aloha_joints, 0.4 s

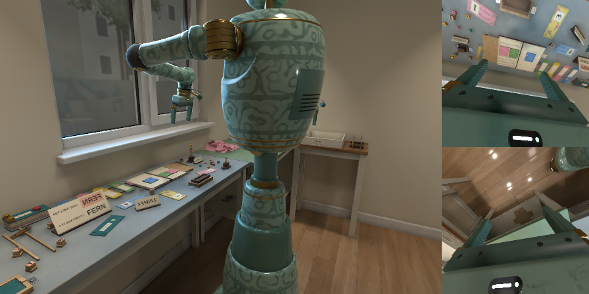R joints 41 23 91 83 93 128 33, 165 -676 1030, 0 0 -100, 0 100 0, 110. L joints 84 32 -100 107 98 -96 125, 434 127 1106, 18 6 -98, -30 95 0, 110. Torso joints 530. Base. Camera -590 801 1268, 71 -66 -24, -68 -74 0
[1.462, 0.560, -1.739, 1.875, 1.706, -1.678, 2.190, 1.00, 0.711, 0.406, 1.583, 1.453, 1.627, 2.236, 0.574, 1.00, 0.530, 0.000, 0.000, 0.000]

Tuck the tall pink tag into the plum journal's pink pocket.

[1.482, 0.565, -1.740, 1.895, 1.713, -1.685, 2.207, 1.00, 0.740, 0.411, 1.597, 1.465, 1.605, 2.235, 0.550, 1.00, 0.488, 0.000, 0.000, 0.000]
